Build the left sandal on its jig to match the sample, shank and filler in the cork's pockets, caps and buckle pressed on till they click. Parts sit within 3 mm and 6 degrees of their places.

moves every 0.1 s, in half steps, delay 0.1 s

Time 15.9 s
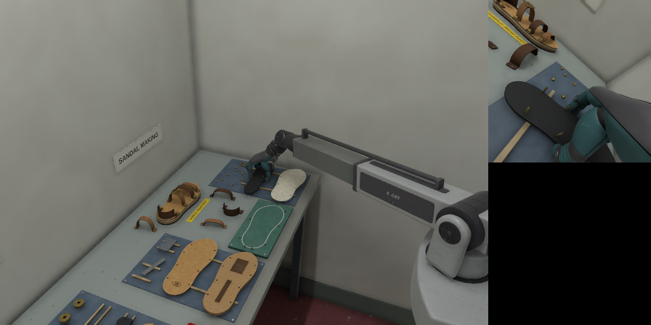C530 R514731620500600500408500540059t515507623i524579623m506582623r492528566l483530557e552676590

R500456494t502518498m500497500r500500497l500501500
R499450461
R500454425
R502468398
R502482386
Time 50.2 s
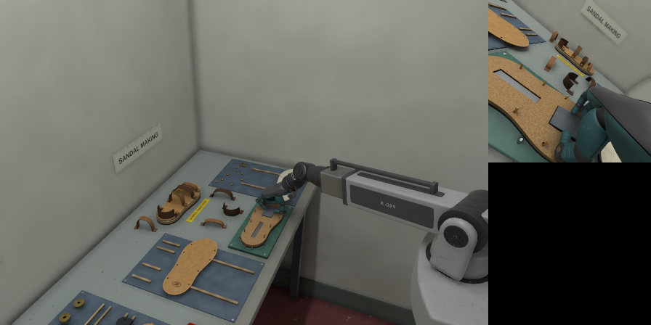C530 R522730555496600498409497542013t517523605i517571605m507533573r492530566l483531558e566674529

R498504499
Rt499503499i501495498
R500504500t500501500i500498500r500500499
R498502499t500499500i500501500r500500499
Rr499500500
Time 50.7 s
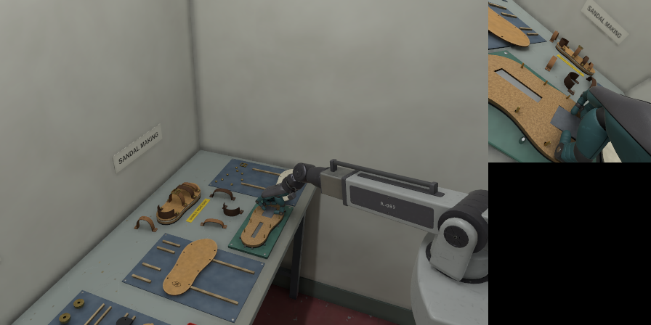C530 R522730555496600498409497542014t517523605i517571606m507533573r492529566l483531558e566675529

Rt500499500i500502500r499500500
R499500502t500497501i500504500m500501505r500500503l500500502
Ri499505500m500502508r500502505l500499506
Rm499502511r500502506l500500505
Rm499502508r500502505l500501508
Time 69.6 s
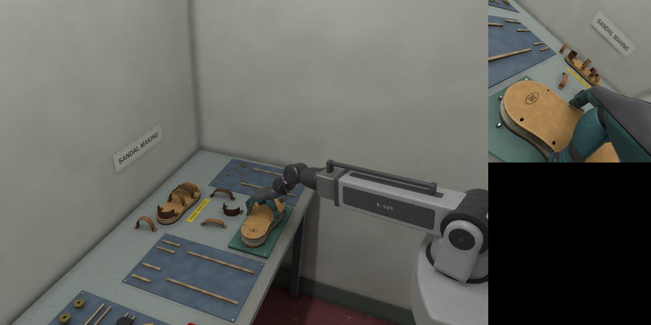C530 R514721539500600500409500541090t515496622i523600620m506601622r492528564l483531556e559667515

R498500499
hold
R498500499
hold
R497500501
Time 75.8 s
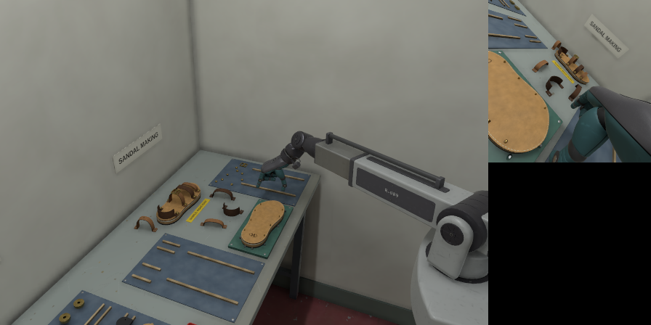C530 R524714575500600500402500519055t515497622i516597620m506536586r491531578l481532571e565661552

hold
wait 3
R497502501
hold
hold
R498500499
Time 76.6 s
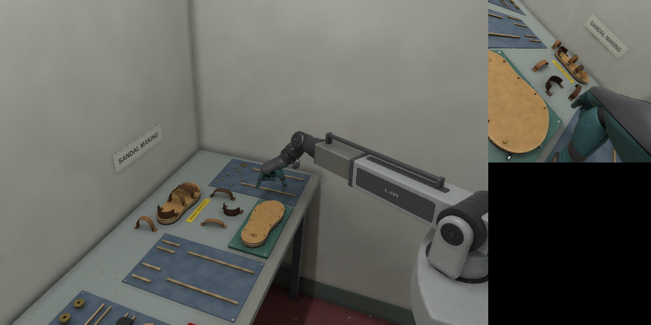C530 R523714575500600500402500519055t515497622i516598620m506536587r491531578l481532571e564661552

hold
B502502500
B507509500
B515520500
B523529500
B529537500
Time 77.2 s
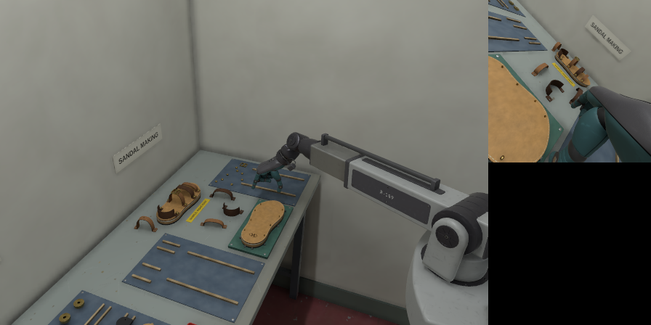C530 R515714570500600500402500519055t515497622i516598620m506536587r491531578l481532571e555661547

B534543499
B537546499
B538548500
B537547500
B535544499
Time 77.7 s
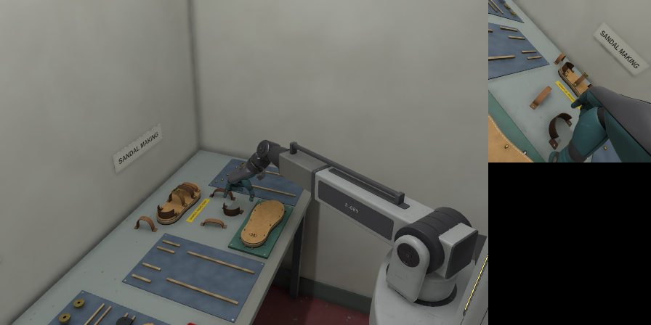C530 R486714555500600500402500519055t515497622i516598620m506536587r491531578l481532571e527661532

B531539499
B526532500
B519524500
B511514500
hold
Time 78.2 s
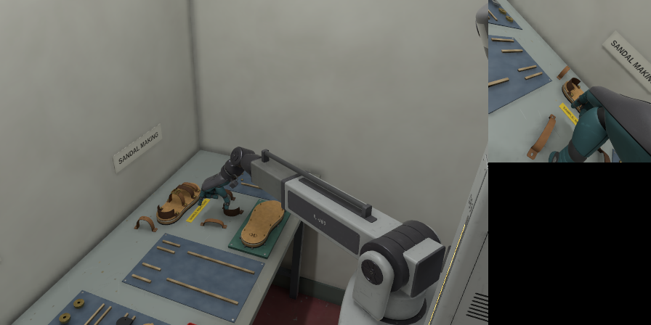C530 R468714546500600500402500519055t515497622i516598620m506536587r491531578l481532571e509661523

hold
hold
hold
hold
hold
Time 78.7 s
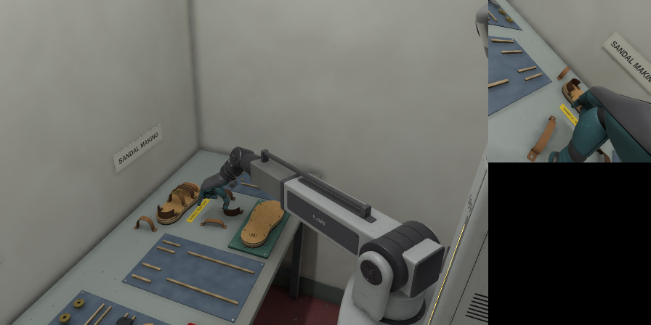C530 R469714546500600500402500519055t515497622i516598620m506536587r491531578l481532571e510661523

hold
R501526498
R501552496
R501564496
R500564496
R499554497
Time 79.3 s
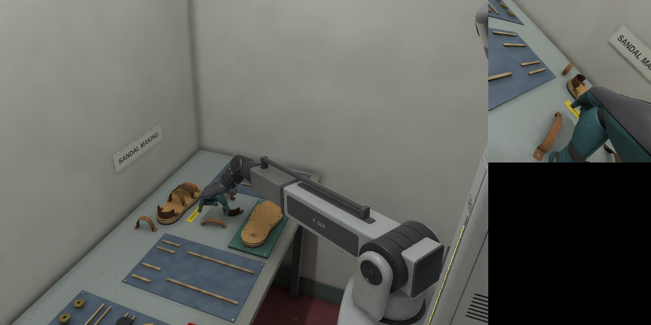C530 R469725545500600500402500519055t515497622i516598620m506536587r491531578l481532571e510672523

R501540498
R500522500
hold
hold
Rt500501500i500498501
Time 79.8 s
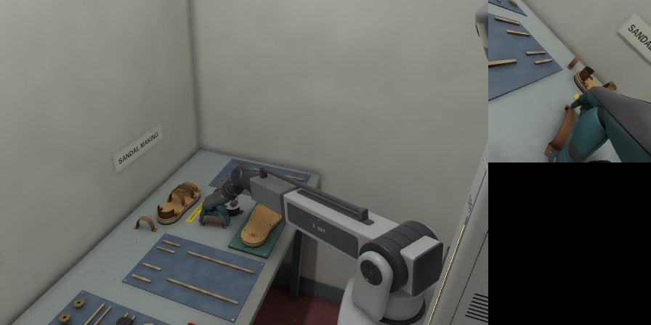C530 R469732545500600500402500519055t515497622i516598620m506536587r491531578l481532571e510677522

Rt500504500i500495501
Rt500508500i500492502
Rt500510500i499490502
Rt500502500i499500500
Rt500505500i500496500m500499498r500499498l501500498
Rt500506501i501495501m500498496r501499496l502499496
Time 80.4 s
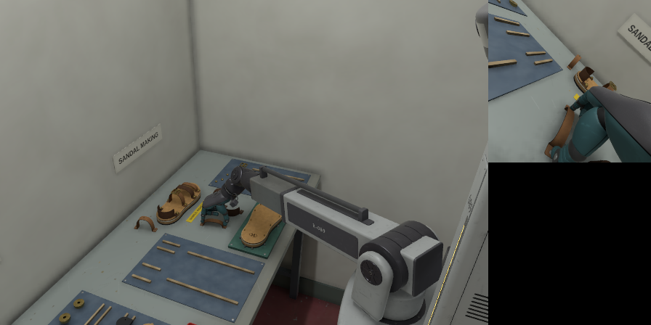C530 R469732545500600500402500519045t515503622i515591622m506536587r491531578l481532571e510676522

Rt501511500i501490501m500498496
Rt501517498i501484501m500498496r500499496l502499496
Rt501518498i501483501m500498496r500499496l502499496
Rt500519498i500482501m500499496r500499496
R500498500t500516499i500484501m500499496r500499496l501500496
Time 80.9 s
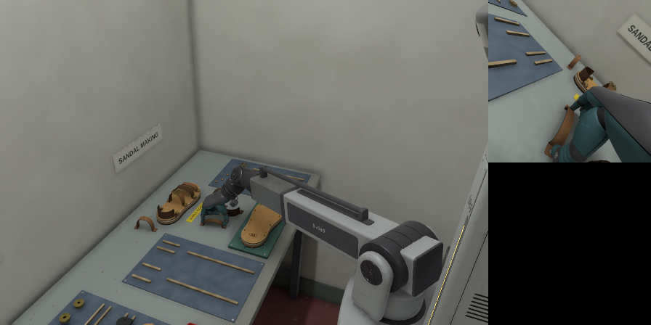C530 R469732545500600500402500519040t515506622i515589622m506533581r492530573l483531564e510676522

R500482500t501516499i501483501m500499496r500499496l501500497
R501460503500502500500t501518499i501481501m500499496r500499496l501500497
R513438505500504500500t501518498m501499496r500499496l500500497
R533426510500508500500t501519498m501499496r500499496
R565444520500510500500m500500497r500500496
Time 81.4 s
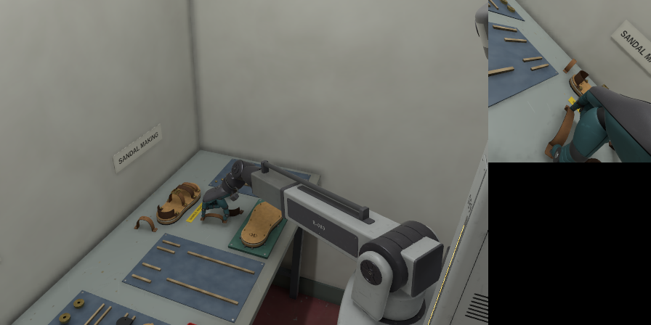C530 R470724545500600500402500521039t515506622i515588622m507532575r492528569l484530560e511669522

R593470531500510500500m500500497l500501498
R609488534500510500500
R611496535499512497500m500501498r500500497
R611500535499512497500
R610502537501510498500
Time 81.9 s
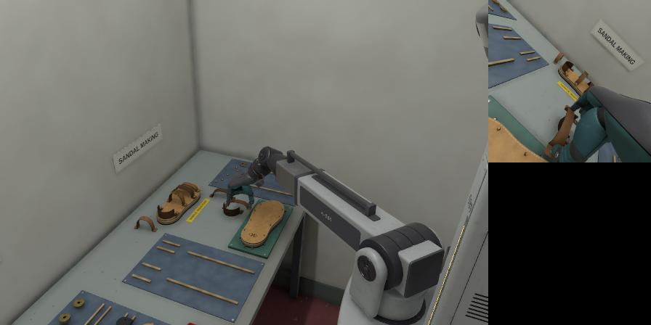C530 R496715552500600500405500531039t515506622i515588622m507532571r492528565l483531557e533662524

R604506535501510498500
R591510530501510498500
R565518520501508498500
R540524513
R517516506499502497500
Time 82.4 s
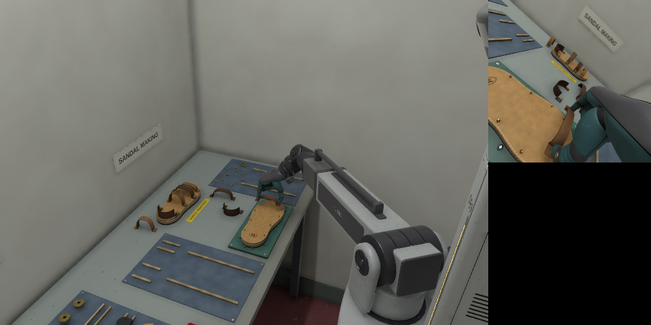C530 R523718560499600500408499540039t515506622i515588622m507532570r492528564l483531556e556665528

R503506503
hold
hold
R497508501500500500500
R497514501497500501500
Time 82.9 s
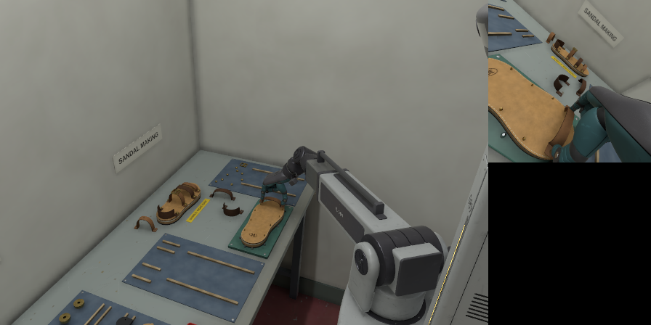C530 R525719561500600500408500540039t515506622i515588622m507532570r492528564l483531556e556666529

R497512501
R497508501
R496506500
hold
R496502499
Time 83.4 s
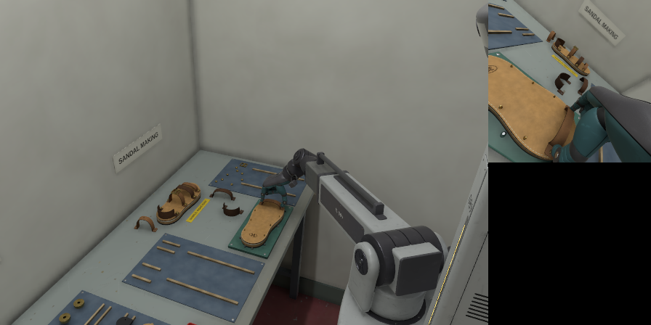C530 R525722561500600499408500540040t515506622i514588622m507532570r492528564l483531556e556668530

R497502497
R501502498
R502502501
R501502503
R499502504
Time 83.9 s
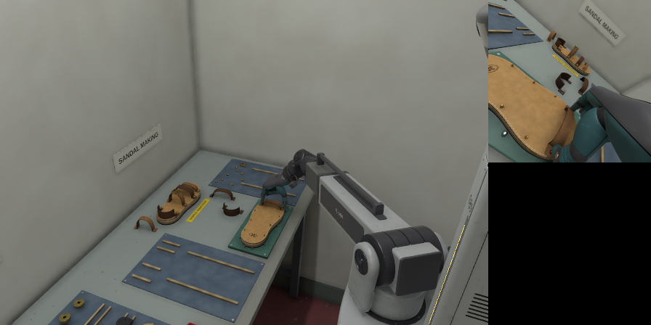C530 R525722561500600499408500540039t515506622i514588622m507532570r492528564l483531556e556668529

R496504500
hold
R496502499
hold
hold
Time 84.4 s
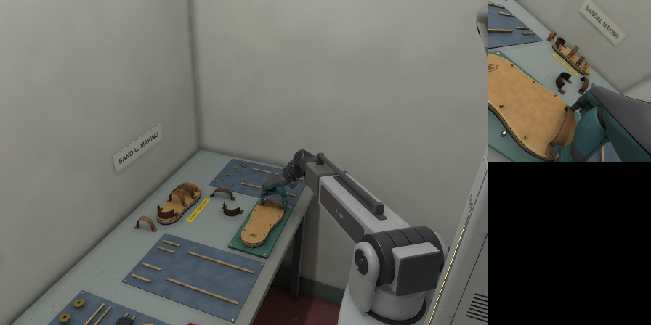C530 R525723561500600498408501540040t514506622i515588622m507532570r492528564l483531556e556668530

R498502499t501510500i501492501
Rt501500500i500501500r500500501
Rt500499500r500500501
Rr500500499
Rt500499500i500501500r500500499
Rt500499500
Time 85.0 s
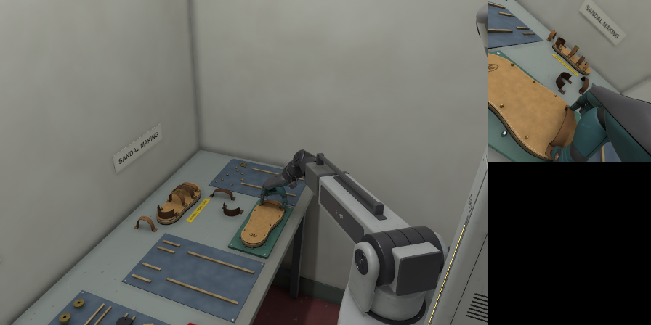C530 R525723561500600498408500540042t514504622i515590622m507532570r492528565l483531556e556668529

Rt500495500i500505499m500500501r500500501
Rt501492500i501506499m500501508r499501506l500500502
Rt501494500m500501511l499501507
Rt501498500m499502511r499503507l499500507
R497490501i500501500m499503509r500502508l500500510
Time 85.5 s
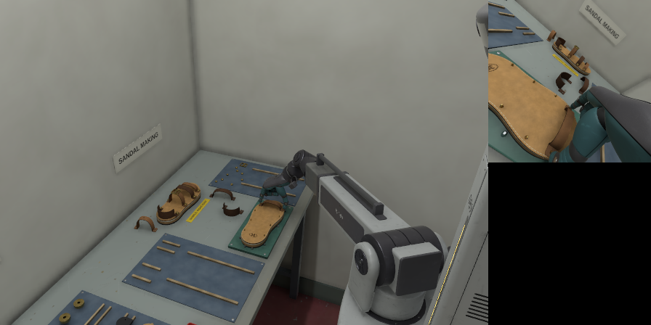C530 R525723561500600499408500540053t515497622i516596621m507533580r491529571l482532562e556668529

R497470501
R479462509500498500500t500497500i500504499m500502504l500501505
R447468527500494500500t500495500i500505499r500501502
R422480543501492498500l500501502
R406488552503492499500l500501502
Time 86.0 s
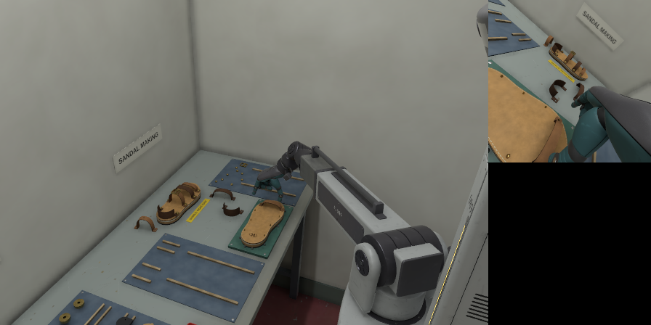C530 R517716565500600498407501537059t515494622i515600620m506536586r492531577l482532569e552663533

R401492553502492501500
R401496553501492503500
R401502555501492503500l500500501
R401508555502492501500
R409520549502494501500
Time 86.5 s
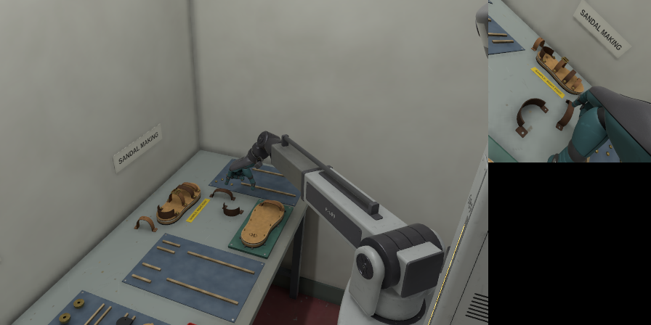C530 R488715582500600499404501529061t515493622i515601619m506536586r492532578l482532570e524662555

R422534543502494501500
R444544530502494501500
R471546515502496501500
R490532503
R498514499
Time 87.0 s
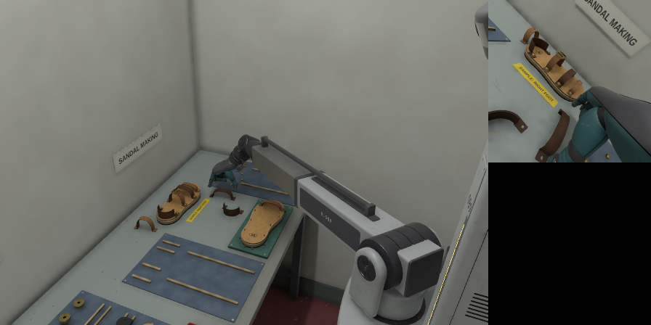C530 R475725589501600500403501525061t515492622i515601619m506536586r492532578l482532570e513671563

hold
hold
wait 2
R498512499500498500500
R499526497
R499528497498498499500
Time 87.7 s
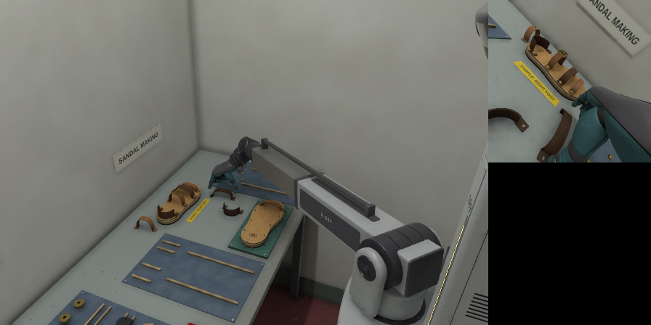C530 R476727589500600500403500524061t515492622i515601619m506536586r492532578l482532570e513672563

R499522497
R500514500500500500500
R500504500
hold
Rt500502500i500498500
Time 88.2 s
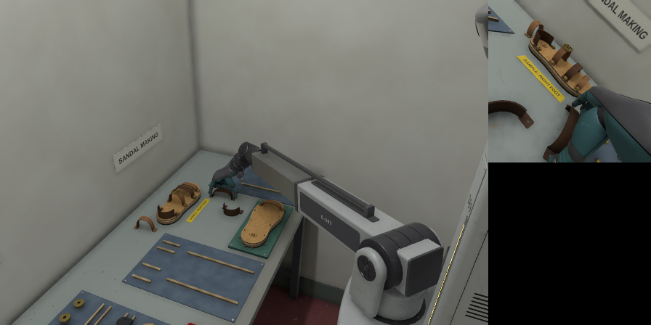C530 R476732589500600500403500524061t515492622i515601619m506536586r492532578l482532570e513677563

R498500499t500505500i500495501
Rt500508500i500493502
Rt500510500i500494502
Rt500505500
Ri500502500
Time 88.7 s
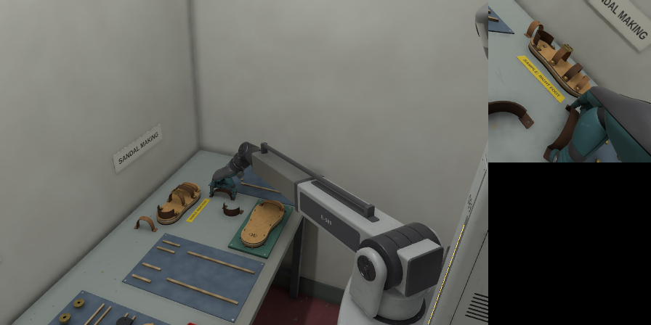C530 R476732589500600500403500524050t515501622i516596621m506536586r492532578l482532570e513677563

Rt500505501i500496501m500500499r500499499
Rt500511501i500490502m500498496r500499496l501499497
Rt501515500i501484502l502499496
Rt501515500m500498496r500499496
Rt501517499i500484502m500498496r500499496l502499496
Rm500499496r500499496l501499496
Rm501499496r500499496
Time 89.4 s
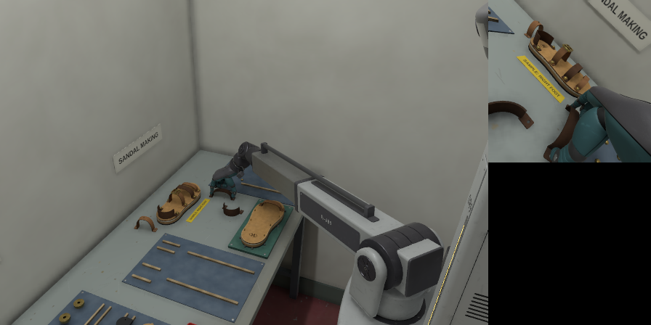C530 R476732589500600500403500524046t515503622i515594621m506534581r492530574l483531565e513677563

R498496499m501499496r500499496l501499496
R498478499i501486502m500499496r500499496l501500496
R501454498500502500500m500499496r500499496
R510430491500504500500m500499496r500499496
R525414479500506500500t500518500m500499496r500499496l500501498
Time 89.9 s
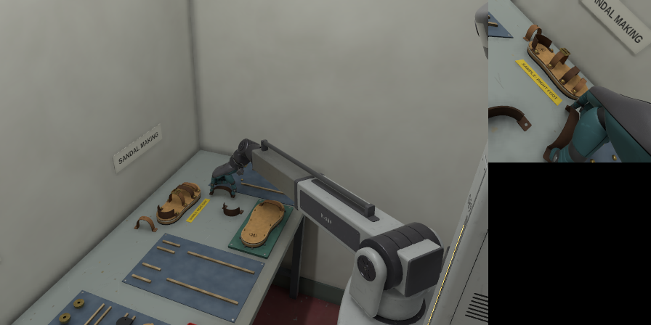C530 R476724588500600500403500525046t515501622i515592622m507532575r492529568l484530559e514668562

R552430453500508500500
R577454431500508500500
R591474423500508500500m500501498r500500497
R594488420498508499500
R594498420498508499500
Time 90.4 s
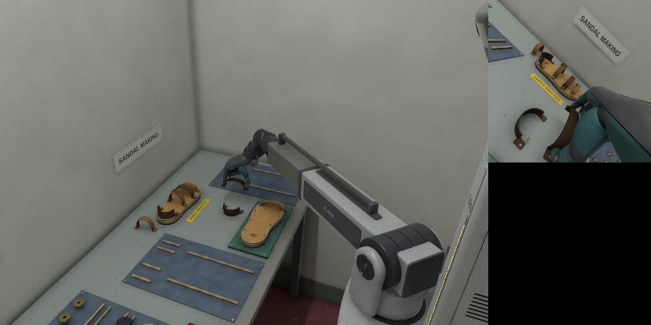C530 R494710572499600501405499532046t515501622i516592622m507532571r492528565l483531557e533658540

R594506420498508499500
R588518424499508497500
R576528433499508497500
R550538457
R525542479498504499500
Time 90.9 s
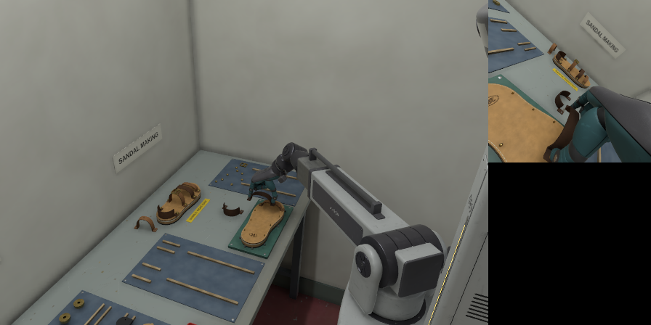C530 R516713553499600500408499539046t515501622i516592622m507532570r492528565l483531557e549660521

R509526493
R501510498
hold
hold
R497506501
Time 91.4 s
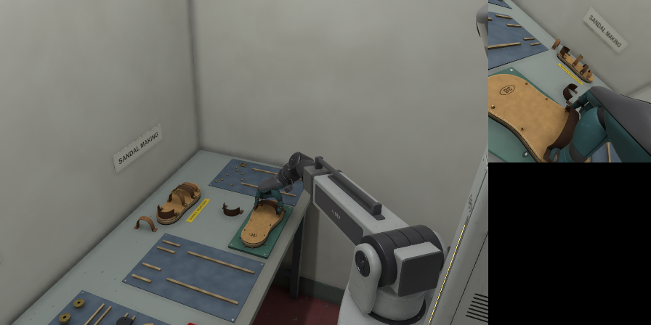C530 R519719550500600500409500540046t515501622i516592622m507532570r492528564l483531557e552665518

R497514501
R497514501498498499500
R498510499
R497506501
R496504500
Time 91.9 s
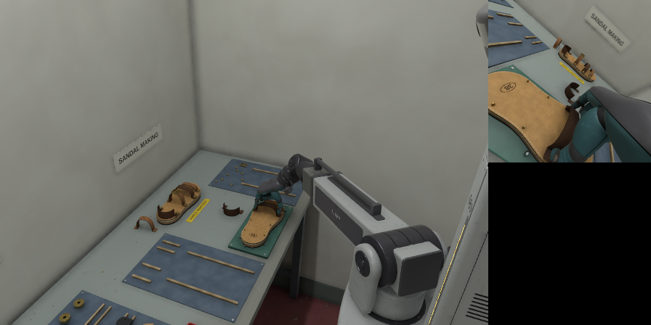C530 R519721550500600499408500540046t515501622i516592622m507532570r492528564l483531557e552667519

R496502499
R499502497
R501502498
R502502501
R501502503
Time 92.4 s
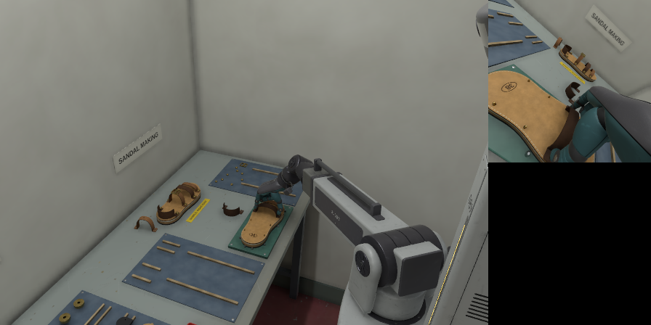C530 R519722550500600499408500540046t515501622i515592622m507532570r492528564l483531557e552667519

R499502504
R497504501
R496506499
hold
hold
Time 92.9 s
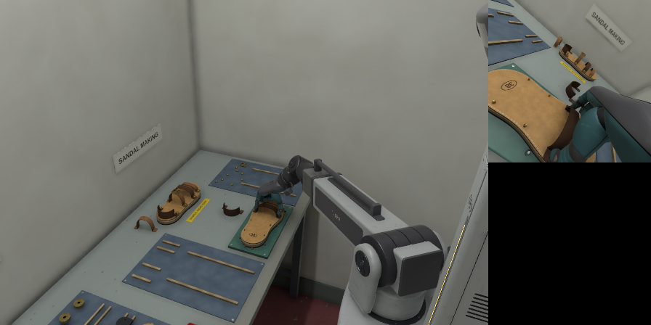C530 R519723550500600499408500540046t514501622i515592622m507532570r492528564l483531557e552668519

Rt501514500i500491501
Rt500505500i500497500r500500499
Rt500499500i500501500r501500500
Rr499500500
Rt500499500r499500500
Rt500499500i500501500
Rt500497500i500502499
Rt500492500i500507498m500501505r500500503l500500503
Rm500502509r500500505l500499506
Rt500496500i500504499m500502509r500502508l499501509
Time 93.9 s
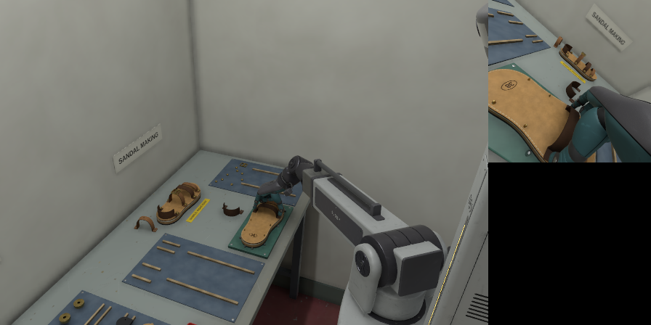C530 R519723550500600499408500540056t514494622i515598620m507533572r492528567l483531558e552668519

R498496499t500501500m500503509l500500505
R498478499m499502507r500501504l500501503
R492458499t500501500i500498501m499502507r499502505l500501506
R461452496501498498500t500503500i500495501
R426458494500496500500t500507500i500492502
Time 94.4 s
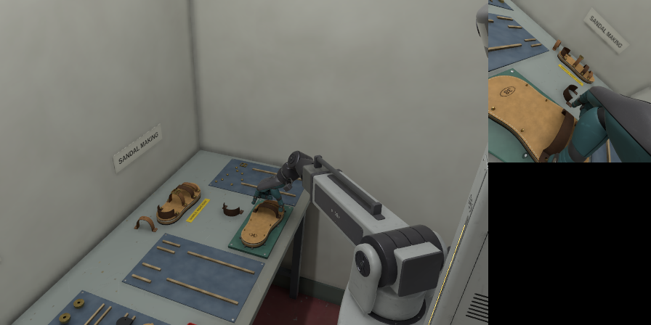C530 R516715549500600499408501539059t514494622i515598620m506536586r491531577l482532569e549662518

R400474493500496500500t500510500i500496501
R385490489500496500500t500504500i500496501
R381498487500494500500t500504500i500499500
R380500489501494503500t500503500
R380500489501496503500i500499500
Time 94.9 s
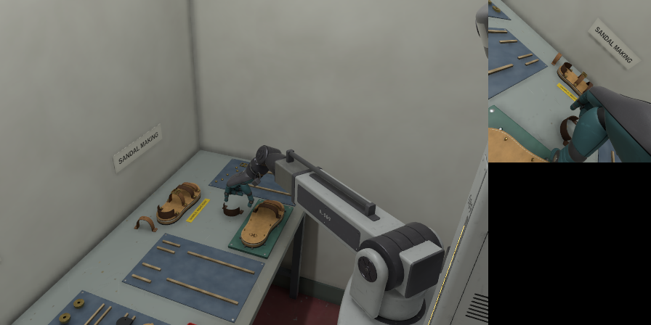C530 R485712547501600499406501534047t515502622i515592621m506536586r491531578l482532570e524659519

R378500489499496502500i500501500
R379500487499494502500i500498501
R380500489t500503500i500496501
R380500489502496501500t500501500i500498501
R380502489502494501500
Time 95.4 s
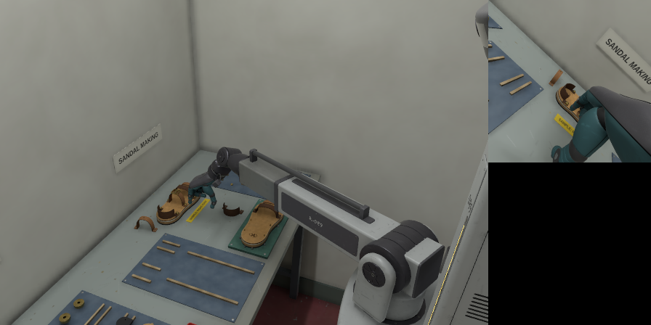C530 R452711545501600499405501530043t515505622i515590622m506536586r491531578l482532570e494659520

R381502487
R380502489499496502500t500499500
R380502489499494502500
R382508490501494503500
R395524490501496503500
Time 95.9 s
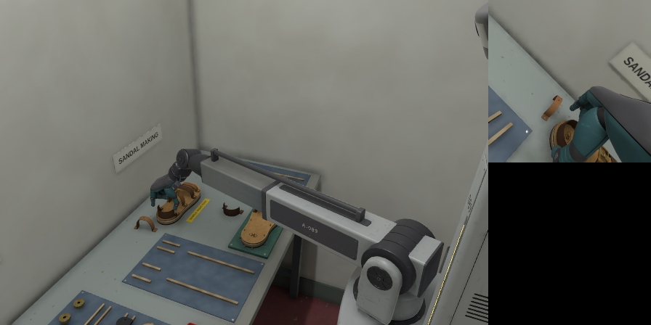C530 R419712542501600500403501525044t515505622i515591622m506536586r491531578l482532570e464659521

R413538493499496502500
R446546497
R477544498
R496528500
hold
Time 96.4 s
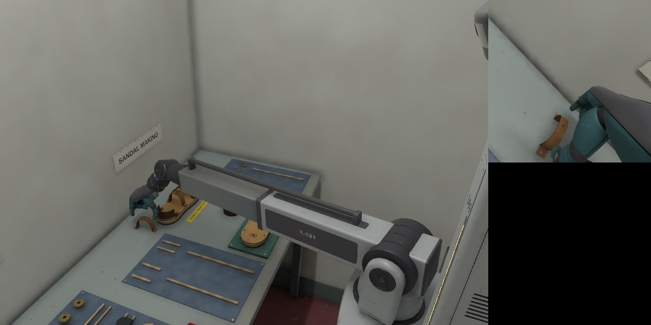C530 R406722541500600499403501524044t515505622i515591622m506536586r491531578l482532570e452668522

R502500501
R500500500
hold
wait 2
R501498503
hold
